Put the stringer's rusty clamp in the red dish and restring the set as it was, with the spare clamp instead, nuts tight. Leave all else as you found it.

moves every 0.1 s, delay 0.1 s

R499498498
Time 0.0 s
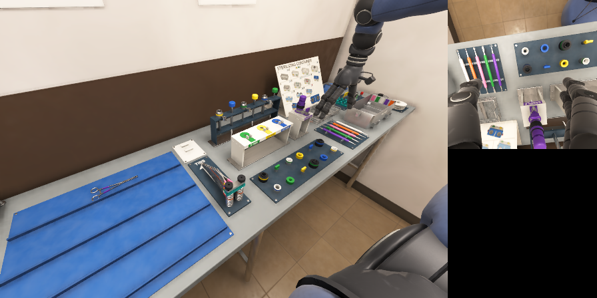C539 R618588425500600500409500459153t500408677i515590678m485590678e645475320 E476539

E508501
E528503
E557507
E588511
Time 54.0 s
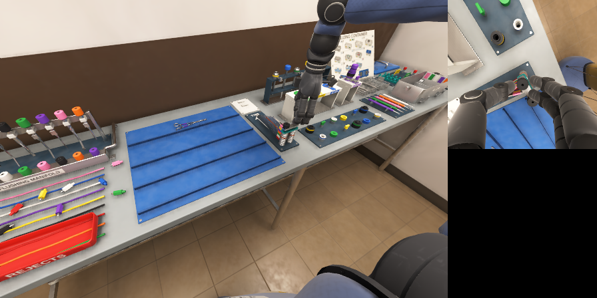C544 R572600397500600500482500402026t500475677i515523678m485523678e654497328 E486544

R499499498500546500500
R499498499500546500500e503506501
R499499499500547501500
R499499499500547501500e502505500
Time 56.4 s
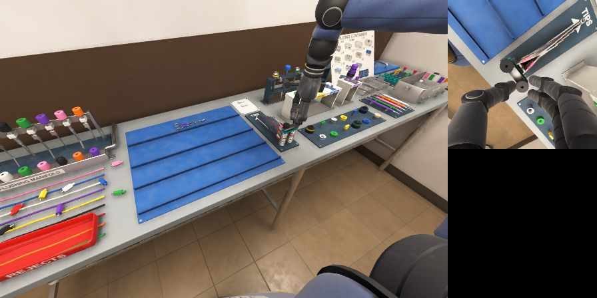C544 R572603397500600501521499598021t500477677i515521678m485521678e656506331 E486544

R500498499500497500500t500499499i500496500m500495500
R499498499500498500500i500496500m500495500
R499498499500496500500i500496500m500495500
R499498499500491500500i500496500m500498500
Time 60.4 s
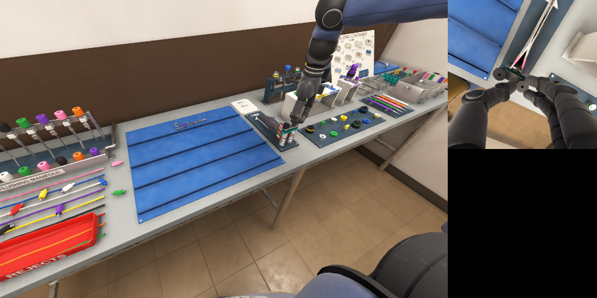C544 R572603397500600500561500579013t500478676i515515677m485513678e651491327 E486544

R499498499501501500500t500507498i500496499m500496499
R499497499501503500500t500502499i500499499m500498499
R499496499500506500500t500499500i500501500m500501500
R499494499500510500500t500498500i500502500m500502500e499498499
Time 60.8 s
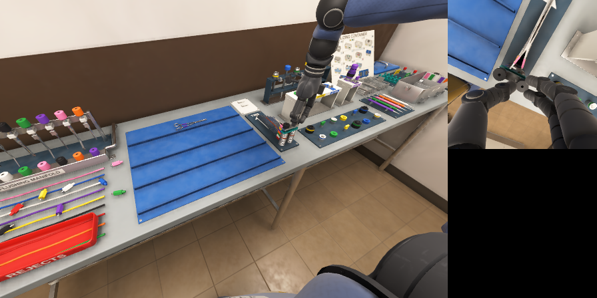C544 R572603397500600500565500576015t500477676i515515677m485514678e651491327 E486544

R499492499500524500500t500497500i500503500m500503500e500499499
R499491498500539500500t500497500i500504500m500503500e502503500
R500494499500546500500t500498500i500506500m500506500e503506501
R500497499500547500500t500501500m500507500e503507502
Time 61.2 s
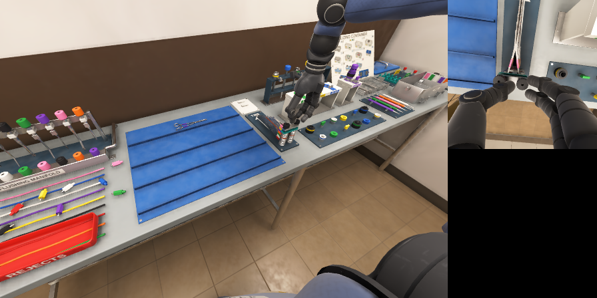C544 R572600397500600500591500542022t500474677i515519678m485517678e652490326 E486544

R499498499500546500500
R499499499500546500500i500502500
R499499499500546500500e502507502
R499498498500546500500
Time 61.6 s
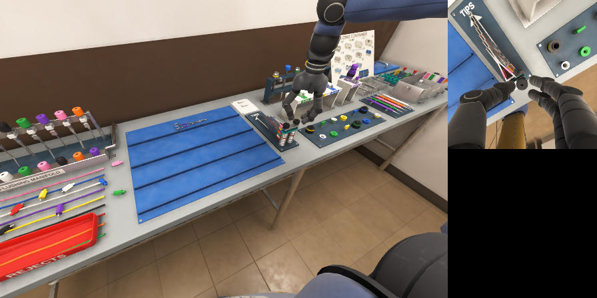C544 R572600397500600500593500463025t500475677i515523678m485523678e652493327 E486544

R499498498501546500500e502505501
R499499499501546500500
R499498499500546500500e502506502
R499499499500546500500
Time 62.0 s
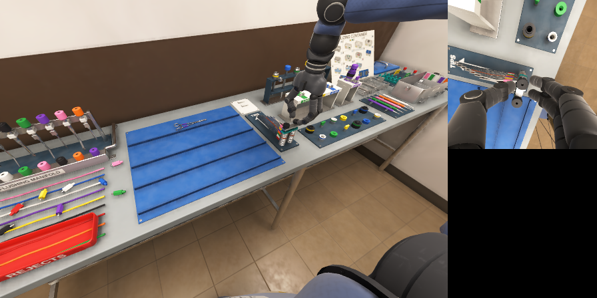C544 R572600397500600500546500411026t500475677i515523678m485523678e653495328 E486544

R499498499500546500500e503506501
R499498498500547501500
R499498498500547501500e502506501
R500499499500546500500
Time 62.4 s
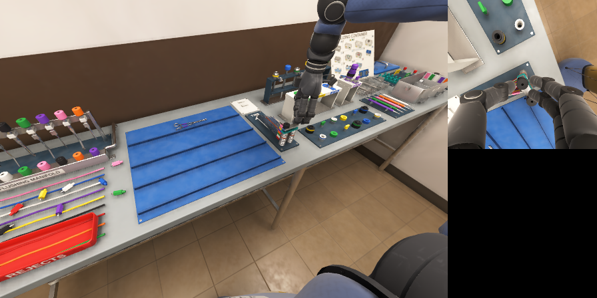C544 R572600397500600500485500401026t500475677i515523678m485523678e654497328 E486544

R499498499500546500500e501505502
R499499499500546500500
R499498499500546500500e502505501
R499499499500546500500
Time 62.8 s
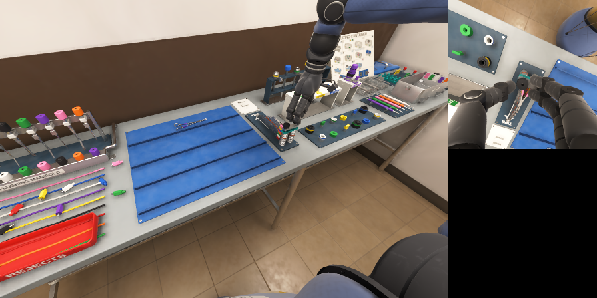C544 R572600397500600500418500442026t500475677i515523678m485523678e654499329 E486544

R499498498500546500500e502506501
R499498498500546500500
R499498499501546500500e502505501
R499499499501546500500
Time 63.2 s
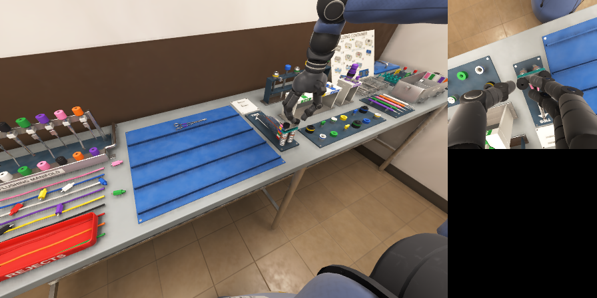C544 R572600397501600501400500510026t500475677i515523678m485523678e655500329 E486544

R499499498500546501500e502506501
R499499498500546501500
R499498499500547500500e502505501
R499498499500546500500
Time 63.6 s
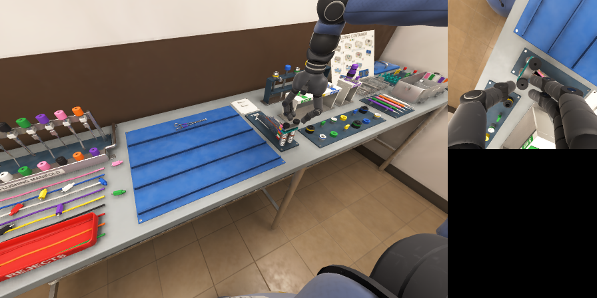C544 R572600397500600501425500566026t500475677i515523678m485523678e655502329 E486544

R499499499500546500500e503505500
R500501498500546500500
R499501499500545500500e504506500
R499503499501535501500
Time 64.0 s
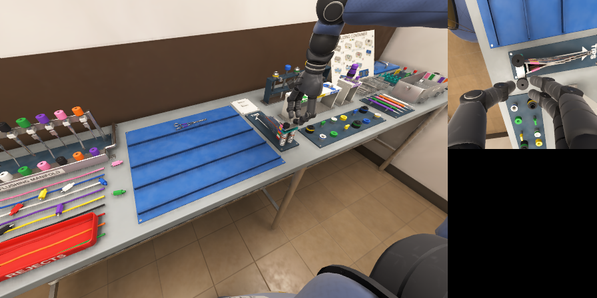C544 R572601397501600500487500599026t500475677i515523678m485523678e655503330 E486544

R499505499501521500500
R499504498500510500500
hold
hold
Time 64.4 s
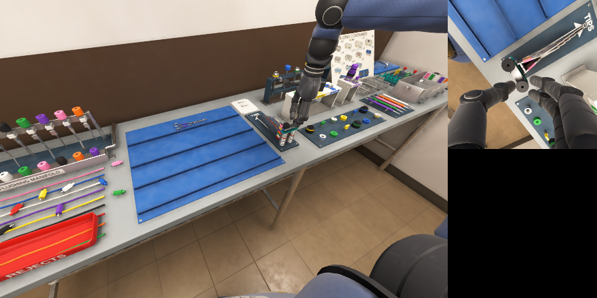C544 R572603397500600500516500599026t500475677i515523678m485523678e656505331 E486544

R500499499500499500500t500502500i500499500m500497500
R500499499500498500500t500505500i500496500m500495500
R500499499500498500500m500495500
R499499499500498500500t500499500i500496500m500495500
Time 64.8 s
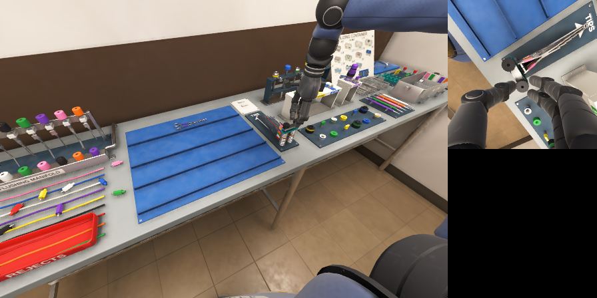C544 R572603397500600500514500599020t500478677i515521678m485519678e656506331 E486544

R499499499500498500500t500499500i500496501m500495500
R499498499500497500500i500496501m500495500
R500498499500495500500i500495500m500495500e500499499
R499498499500491500500i500494500m500499500e500498499
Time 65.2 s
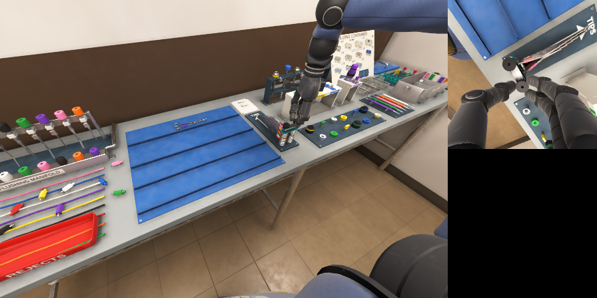C544 R572603397500600500510500600017t500476677i515517679m485515678e656506331 E486544

R499498498500476500500t500502499i500499499m500499499
R499498498500461500500t500506498i500496498m500497498e501500499
R499499499501455500500t500508497i500494497m500494498
R499498499501453499500t500510496i500491496m500492497e500498499
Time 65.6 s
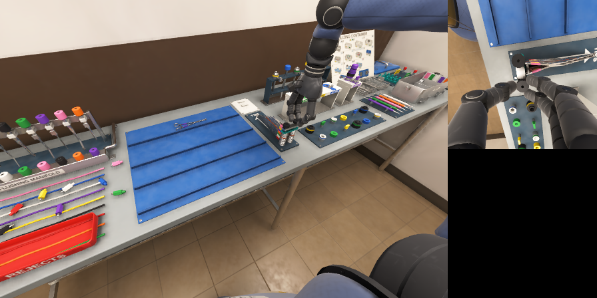C544 R572603397500600500467500594015t500478676i515516678m485514678e656504330 E486544

R499498498500453499500t500509497i500491497
R499498498500453500500e499499500
R499497499500453500500
R499497498500453500500e499497499
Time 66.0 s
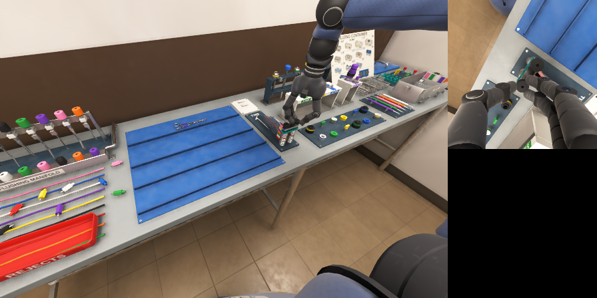C544 R572603397500600500408500540013t500479676i515516678m485513678e655503330 E486544

R499498498500453500500
R499498498500453499500e500498499
R500498498500453499500
R500497498500453500500e500498499
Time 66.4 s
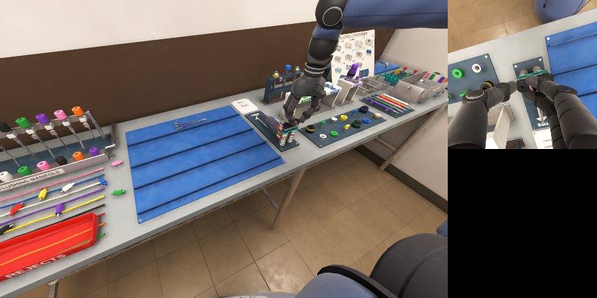C544 R572603397500600500405500469013t500479676i515515678m485513678e655501330 E486544

R500498498500453500500
R500498498500453500500e500498499
R500498498500453500500
R500498498501453499500e499497499
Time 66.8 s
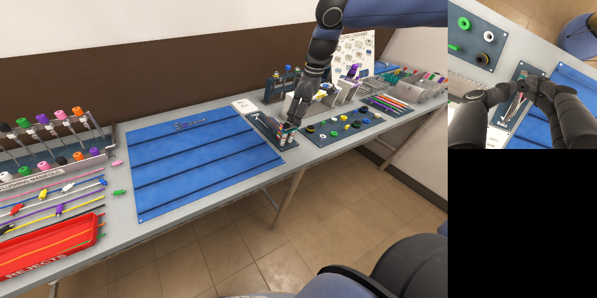C544 R572603397500600500442500418013t500479676i515515678m485513678e654499329 E486544

R500498498501453499500
R500498498500453500500e500497498
R500498499500453500500
R500498499500453499500
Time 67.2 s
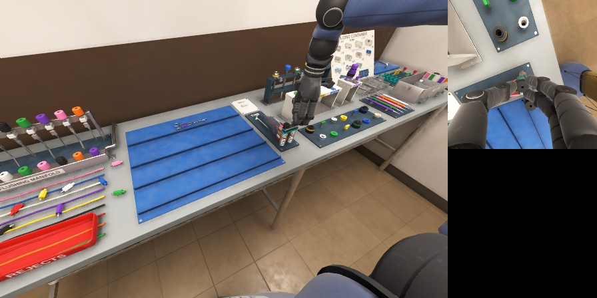C544 R572603397500600500520500402013t500479676i515515678m485513678e654497328 E486544

R500499499500453499500e499496499
R500499499500453500500
R500498499500453500500
R500498499500454500500e499497499
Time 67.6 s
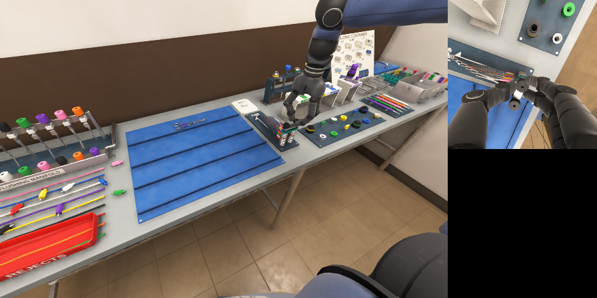C544 R572603397500600500575500433013t500479676i515515678m485513678e653495328 E486544

R500498499501454500500
R500498499501453500500e499496498
R500498499500453499500
R499498499500453499500
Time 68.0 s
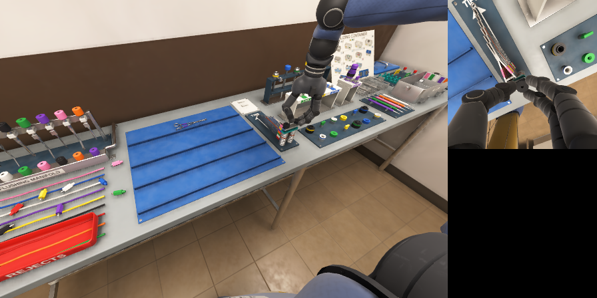C544 R572603397500600500600500508013t500478676i515515678m485513677e652493328 E486544

R499499500500453500500e499497499
R500498499500453500500
R500497499501454500500e499496498
R499499499500470500500
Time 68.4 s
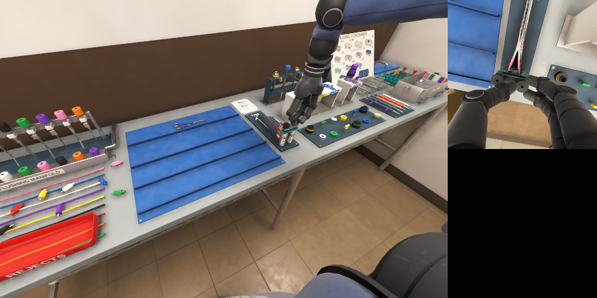C544 R572603397500600500575500566013t500478676i515515678m485512677e651491327 E486544

R499499499500489500500
hold
Rt500508498i500493497m500496499
Rt500509497i500492497m500495499
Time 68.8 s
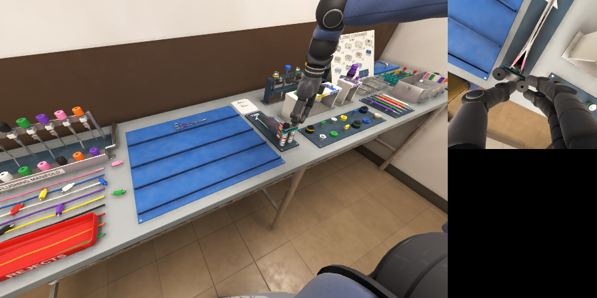C544 R572603397500600500562500579013t500478676i515515678m485512677e651490327 E486544

R499496499
R499494499
R499494499m500495498
R499494499
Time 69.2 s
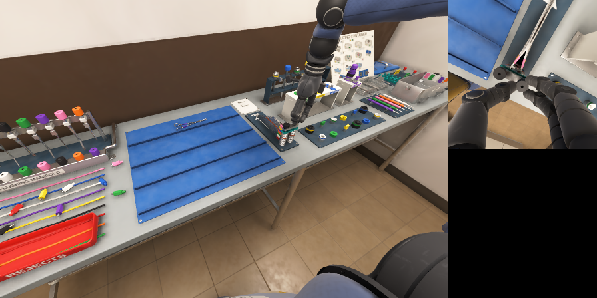C544 R572602397500600500562500579013t500478676i515515678m485513678e651489326 E486544

hold
hold
hold
R499491499
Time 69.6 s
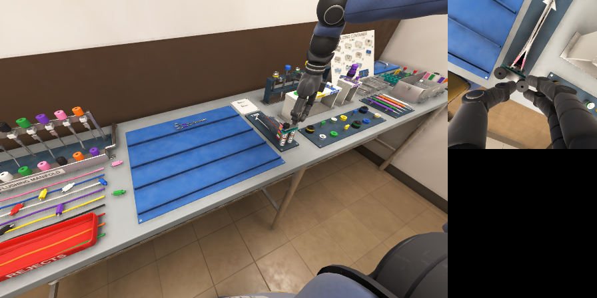C544 R572601397500600500562500579013t500478676i515515678m485512678e651489326 E486544

R497485500500502500500
R490484503500512500500
R483487507500524500500e486492510
R477492512500534500500e481493516
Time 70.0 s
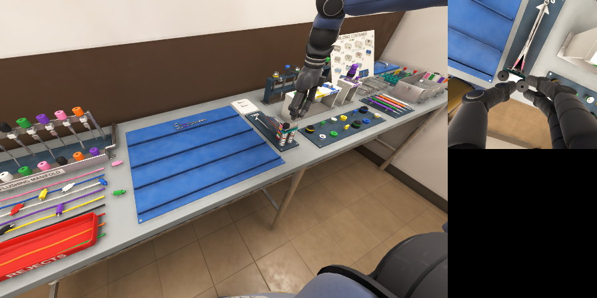C544 R569596399500600500572500570013t500478676i515515678m485512678e649487327 E486544

R473497514500540500500e479498520
R473502514500542500500e479502522
R473503514500542500500e480503522
R472507515501542500500e481506523
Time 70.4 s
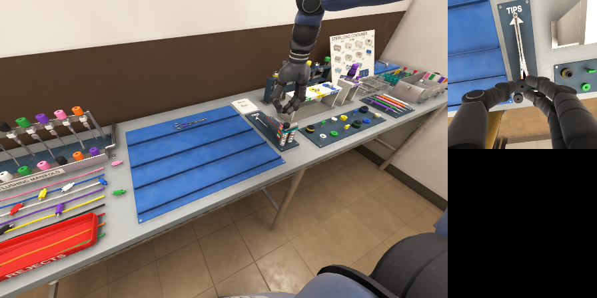C544 R557596406500600499600500508013t500478676i515515678m485512678e637484337 E486544

R471511515501542500500e480509524
R471514515501543501500e479511525
R471516515501544501500e479513525
R471516516501545500500e478515525
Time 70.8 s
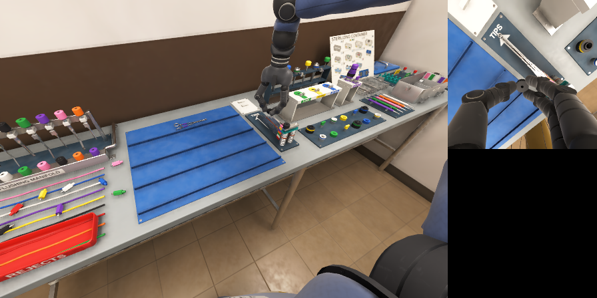C544 R544603413501600500583499444013t500478676i515515678m485512678e626488348 E486544

R471517515501545501500e477516524
R470517515501544501500
R471516515501544501500
R471516515500545500500
